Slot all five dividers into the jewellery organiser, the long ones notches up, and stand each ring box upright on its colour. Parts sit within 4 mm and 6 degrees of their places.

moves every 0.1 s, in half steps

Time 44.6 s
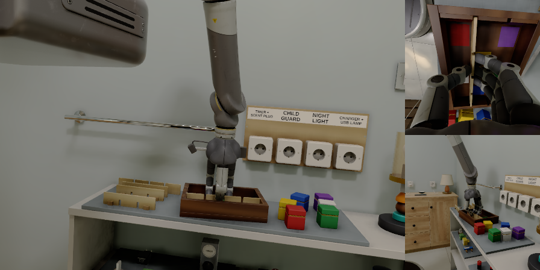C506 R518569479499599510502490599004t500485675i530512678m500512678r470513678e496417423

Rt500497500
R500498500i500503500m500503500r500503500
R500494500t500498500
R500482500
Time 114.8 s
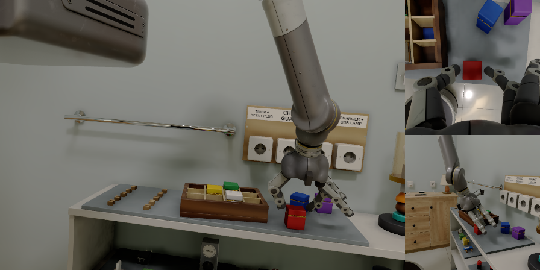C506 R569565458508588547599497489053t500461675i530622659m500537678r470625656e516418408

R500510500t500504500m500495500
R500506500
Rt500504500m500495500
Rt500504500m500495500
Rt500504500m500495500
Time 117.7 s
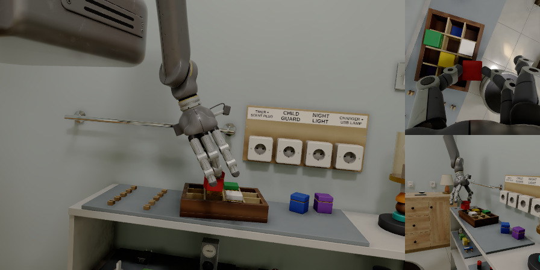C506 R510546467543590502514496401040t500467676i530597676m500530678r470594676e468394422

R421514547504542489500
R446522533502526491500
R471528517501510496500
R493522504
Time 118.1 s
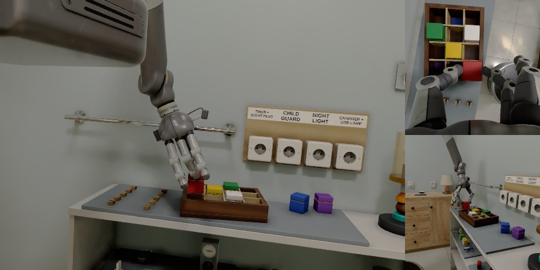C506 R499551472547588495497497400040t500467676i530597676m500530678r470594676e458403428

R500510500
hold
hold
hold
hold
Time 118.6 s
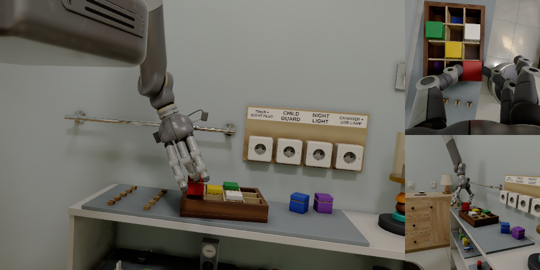C506 R499552472547588496497497400040t500467676i530597676m500530678r470594676e457404429

hold
R502508500
R503518497500500502500
R501524498
R500526500
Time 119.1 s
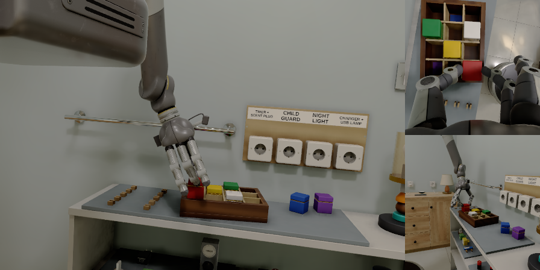C506 R500555472546589496497497400040t500467676i530597676m500530678r470594676e458406430

R500528500
R500530500
R500524500
R500518500t500510498i500499500m500484496
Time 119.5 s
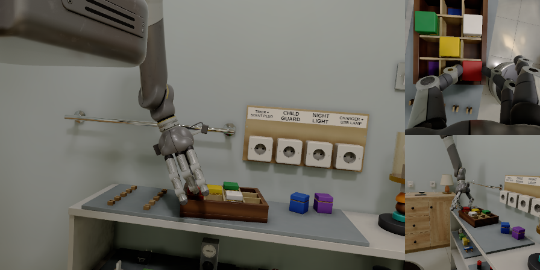C506 R500561472546589496497497400040t500467676i530597676m500530678r470594676e457411432

R500512500t500503499m500495499
R500506500t500499500i500501500m500501500
Rt500498500i500501500m500502500
Rt500497500m500503500
Rt500496500m500503500
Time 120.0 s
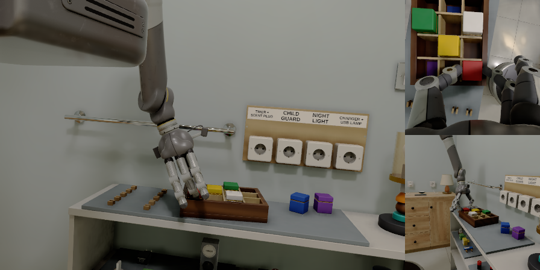C506 R500563472546589496497497400045t500465676i530598676m500533678r470594676e457413433

Rt500495500i500513492m500505500r500514493
Rt500497500i500515491r500520489
R500498500i500516490r500522486
R500486500i500515489m500501500r500516489
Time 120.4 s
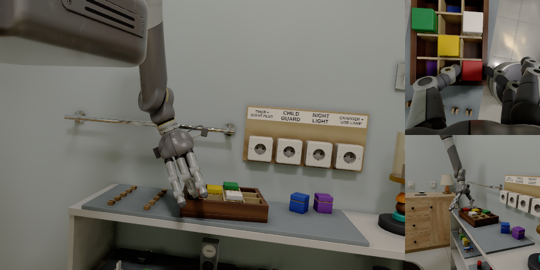C506 R500563472546589496497497400053t500461676i530611668m500537678r470612667e457413433

R500474500i500513490r500512491
R507470503500496500500r500508494
R519472504500490500500i500505495
R545480510500484502500
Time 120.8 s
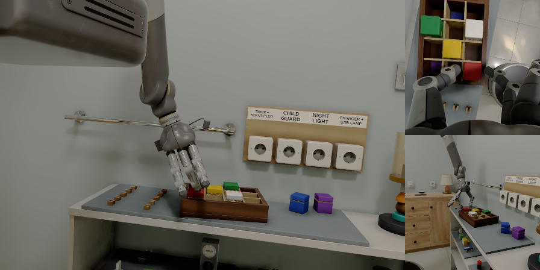C506 R501557473546589498501497400053t500461676i530624658m500537678r470624658e459408430

R572488516501476504500i500501499r500501499
R593496521501470504500i500505496
R609498526502466501500i500505496
R613500527502464501500
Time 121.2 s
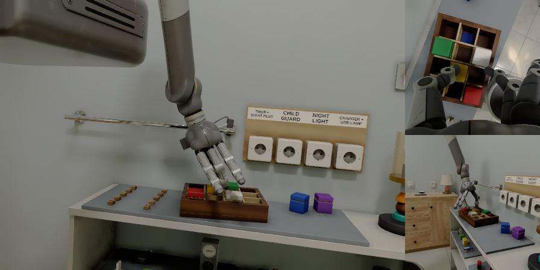C506 R521555477544589508522498403053t500461676i530624657m500537678r470624658e472407428

R613500525502464501500e576514484
R615500526504462499500
R616498528503462497500
R613498527505464495500
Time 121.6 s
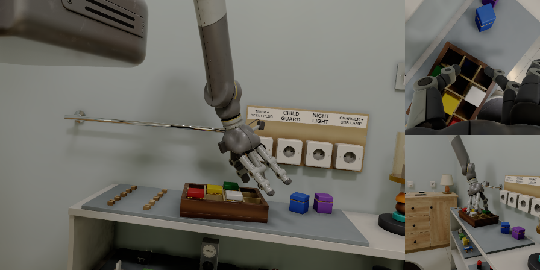C506 R545555484540589521549498413053t500461676i530623658m500537678r470623658e491410423

R615500526505464495500
R609502528505464495500
R609500528505466495500
R596502525507470494500
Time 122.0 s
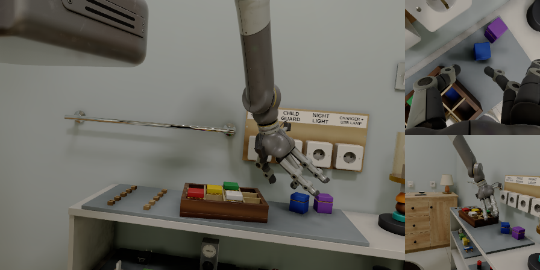C506 R569556490537587533570498429053t500461676i530623658m500537678r470623658e514419411

R581504520506476492500
R551512515505486495500
R529518510
R512514505
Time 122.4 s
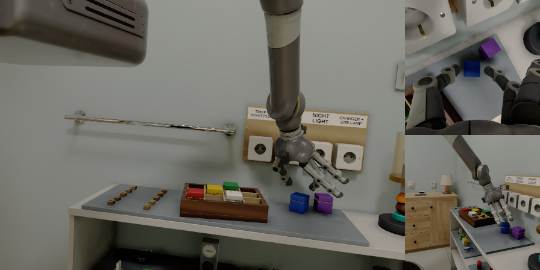C506 R582558493535585539578497437053t500461676i530623658m500537678r470623658e525430403

hold
hold
hold
hold
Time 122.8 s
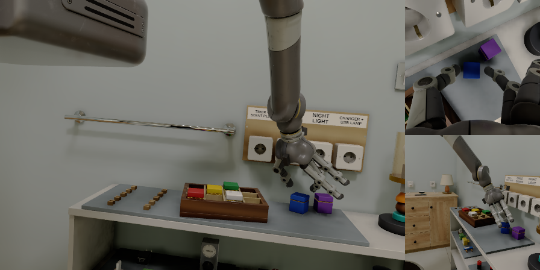C506 R582558493536585540577497437053t500461676i530623658m500537678r470623658e525430403

hold
R500500500
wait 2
R500508500
R500518500
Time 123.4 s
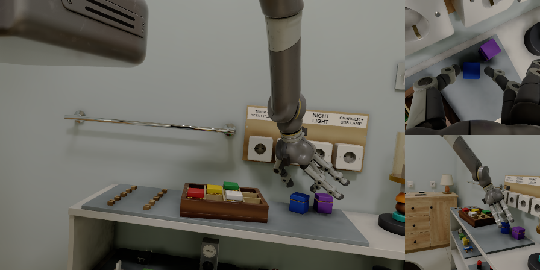C506 R582559493536585540577497437053t500461676i530623658m500537678r470623658e525431404

R500526500
R500526500
R498522500
R499514502t500504500m500495500
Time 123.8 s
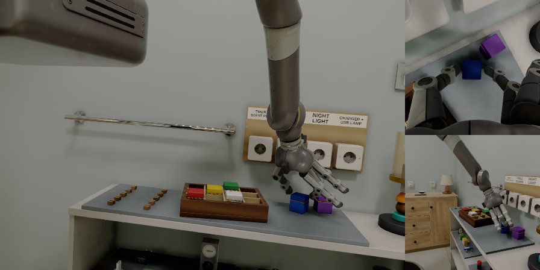C506 R582565493535585540577497437053t500461676i530623658m500537678r470623658e525435405

R500508500t500505500
R500506498m500495500
Rt500505500m500495500
Rt500505500m500495500
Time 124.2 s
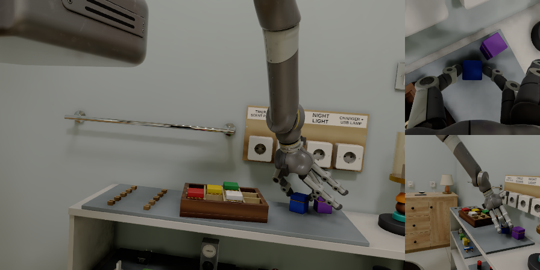C506 R582566493536585540577497437044t500465676i530623658m500532678r470623658e524436405

Rt500502500i500501499m500496499r500501499
Rt500506498i500498501m500488496r500498501
R500498500t500511497i500494505m500481494r500495505
R500486500t500513496i500492507m500479493r500492507
R502472500t500514496i500493505r500492506
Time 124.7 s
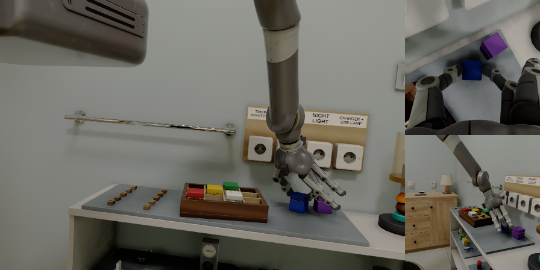C506 R582565493536585540577497437040t500466676i530616665m500530678r470617663e524435405

R502464500498494500500i500494504m500480494r500492506
R500462500498488500500i500495503r500493505
R500454498499484502500i500493505r500494504
R493448497499480502500i500492505
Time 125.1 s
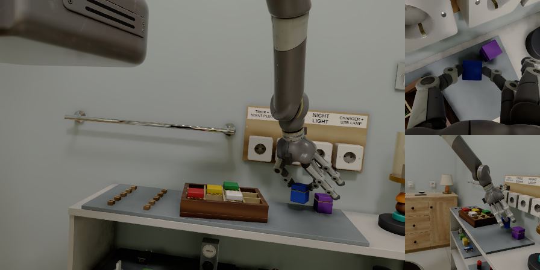C506 R582557493532585541582497443040t500467675i530609669m500530677r470609670e529431398

R476452493499476502500
R450470489499474502500i500499500r500497502
R424484483499468502500i500499500r500497502
R402494478499460502500i500498501
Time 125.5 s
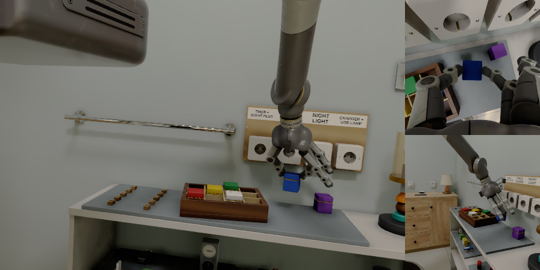C506 R572549491522586546592497461040t500467675i530604672m500530677r470606672e533424389

R394500476502458501500i500496502
R394502476504458501500i500495502
R405504479502464501500e501478485
R424506483502472500500i500497501e495482497
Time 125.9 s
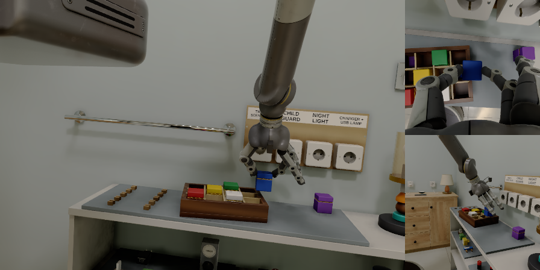C506 R549549486508585552599497490040t500467675i530598675m500530677r470604673e534417385

R450512489502484500500i500496501e492490508
R471516492e491498514
R487512497
hold
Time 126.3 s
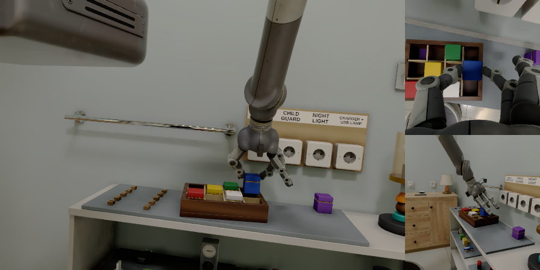C506 R542552484504585553600497497040t500467675i530594676m500530677r470604673e532416386

R500500498500500502500
hold
hold
hold
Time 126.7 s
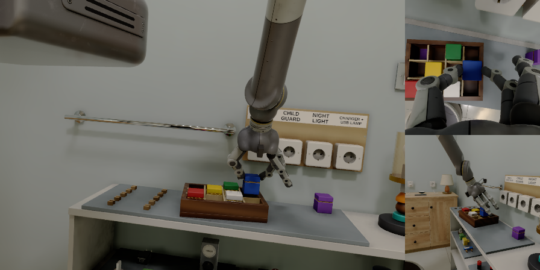C506 R542552484504585553600497497040t500467675i530594676m500530677r470604673e532415387

hold
R500510500
R500520500
R500526500
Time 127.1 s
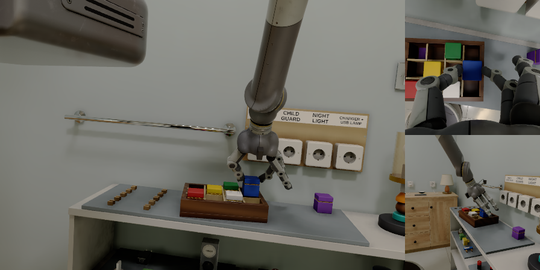C506 R542554484504585553600497497040t500467675i530594676m500530677r470604673e533418387

R500526500
R500528502
R500528500
R500524500
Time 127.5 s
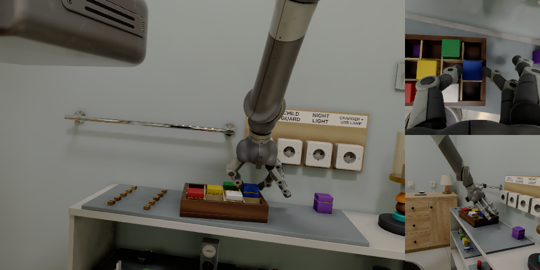C506 R542560484504585553600498497040t500467675i530594676m500530677r470604673e536426385

R502518500t500510497m500485496
R500512500t500504499m500495499
R500506500t500499500m500501500
Rt500498500m500502500
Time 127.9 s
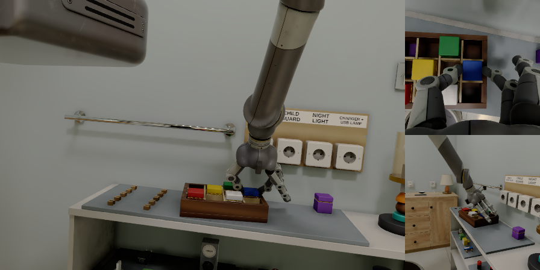C506 R542563484504585553600497497042t500466675i530594676m500531678r470604673e538429384

Rt500496500m500503500
Rt500496500m500503500
Rt500496500i500504498m500504500r500503498
R500498500t500498500m500504500
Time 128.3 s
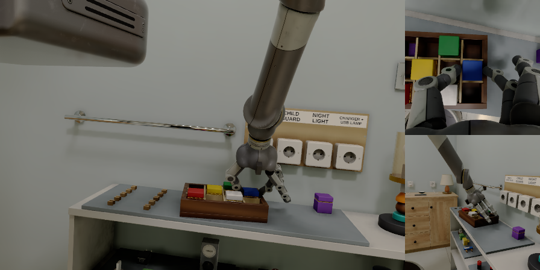C506 R542563484504585553600497497049t500462675i530595676m500534678r470604672e538429384

R500486500
R500472500500498498500i500510495m500501500r500507495
R498464500500484490500i500517490r500511492
R498462500501470479500t500499500i500516490r500512491
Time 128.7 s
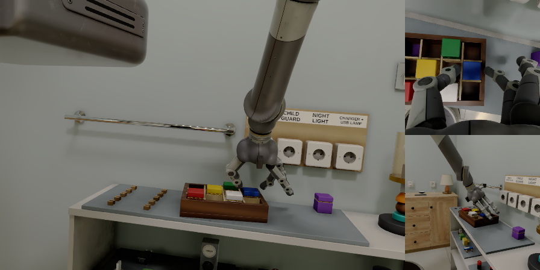C506 R542558484504585553600494502052t500462675i530605671m500537678r470611668e536423385

R500458500502462473500i500517489r500512491
R503452497501456469500i500512492r500508493
R504450499500454467500i500509493r500506495
R504454501500454467500i500504496
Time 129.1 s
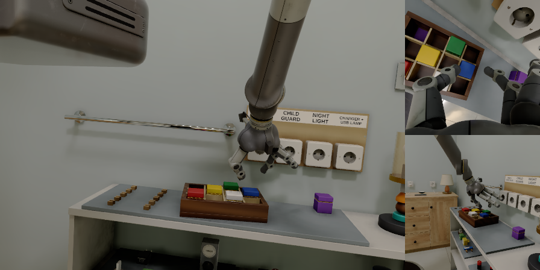C506 R542548484506583556590472533053t500461675i530622659m500537678r470623659e534415383

R517458502500454465500m500501500
R530464503500454465500
R536470504500454467500i500501499
R541474507500456465500
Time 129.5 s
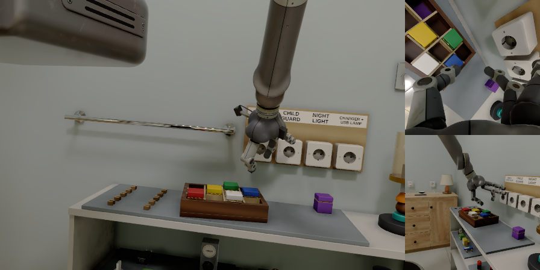C506 R548540485507581558562451561053t500461675i530624657m500537678r470625657e531408382

R545478506500456465500
R546482505500456465500
R546484505500458463500
R546488505500458463500
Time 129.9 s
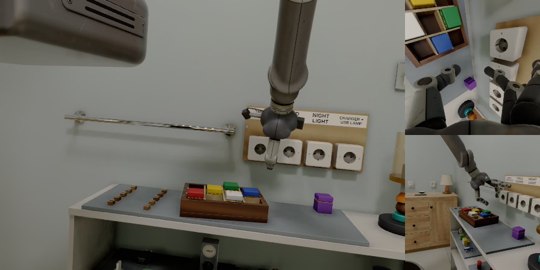C506 R558535486509579561523439576054t500461675i530624657m500537678r470625657e532408381

R547488507500458463500
R547490507500458463500
R546492505500458463500
R548490505499458461500
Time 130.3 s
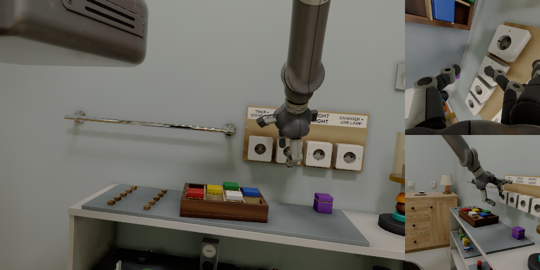C506 R568533488511576564480439577054t500461675i530624657m500537678r470625657e535412378

R546490505499458461500
R547490507499460461500
R549492507499460461500e512524491
R548490505497460460500e512524491
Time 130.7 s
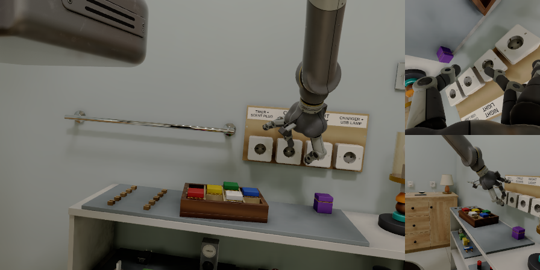C506 R579531490512574567440452564054t500461675i530624657m500537678r470625657e538417375

R546490505497460460500e515528484
R546490505499460459500e515530484
R549490507499462459500e513530485
R547490507497462460500e515536484
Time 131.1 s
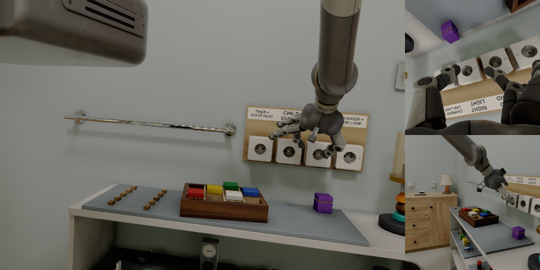C506 R590529491514571569412477542054t500461675i530624657m500537678r470625657e541423372

R545490506497462460500e513536487
R548490505496462458500e511538487
R543492506497466462500e510538489
R536494504499472467500
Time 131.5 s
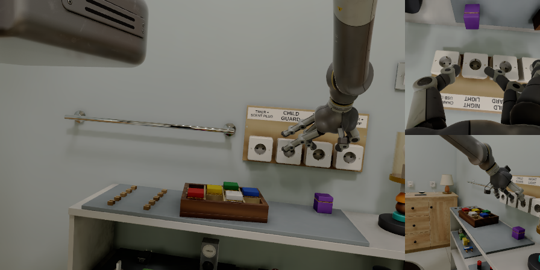C506 R600527492516569571401507514054t500461675i530624657m500537678r470625657e543431370

R521496501500484482500
hold
R499500502500500500500
hold
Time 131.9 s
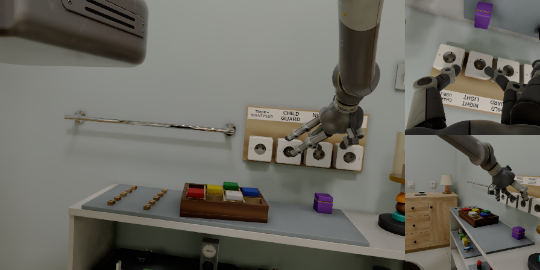C506 R602526493516568572401516507054t500461675i530624657m500537678r470625657e544434369

hold
hold
R500506498e500506500
R500520500e500520500
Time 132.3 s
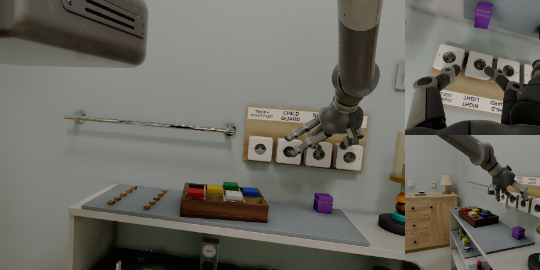C506 R602527493516568572401516507054t500461675i530624657m500537678r470625657e544434369

R498536500e500534500
R500546500e500544500
R500554500e500552500
R500550500e500550500
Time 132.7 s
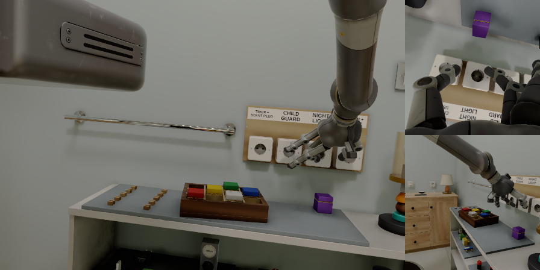C506 R602537493516568572401515507054t500461675i530624657m500537678r470625657e544444369

R500546500e500546500
R500542500e500544500
R500542500e500544500
R500542500e500544500
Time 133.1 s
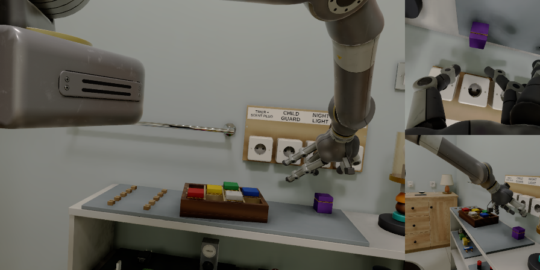C506 R602547493516568572401516507054t500461675i530624657m500537678r470625657e544454369

R500542500e500544500
R500540500e500540500
R500532500e500532498
R500518500e500522498
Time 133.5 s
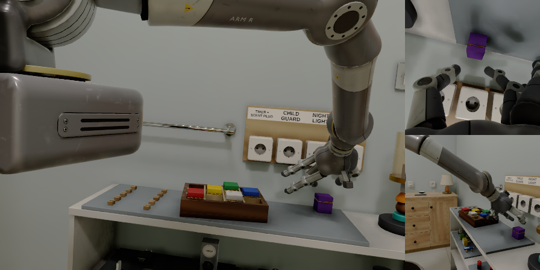C506 R602556493516568572401516507054t500461675i530624657m500537678r470625657e544463369

hold
hold
hold
hold
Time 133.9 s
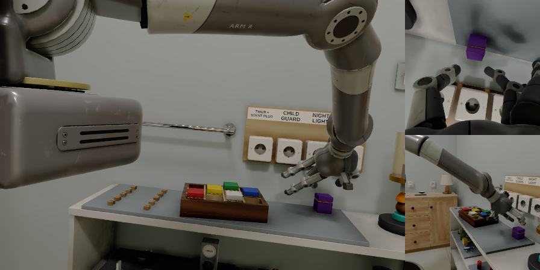C506 R602556493516568572401516507054t500461675i530624657m500537678r470625657e544464369

hold
R500506508498500500500
R502514516495500503500
R503522522490500509500
